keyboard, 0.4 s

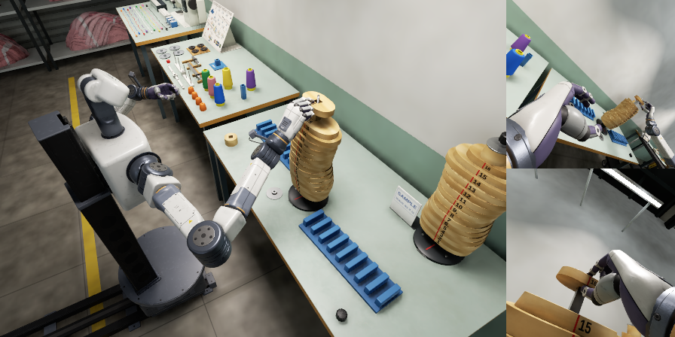R 155 542 848, 80 7 60, 6 -100 3, 8, tips 17 31 124, 17 62 125, 7 45 63, -11 43 56, -22 42 51. L -428 716 1279, 65 -1 -76, -76 8 -65, 44, tips 15 -17 125, 23 -76 126, 6 -77 125, -10 -40 66, -21 -39 59. Base. Camera 998, -4 69 72, 100 6 0

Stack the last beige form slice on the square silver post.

R> d1 f18 x8
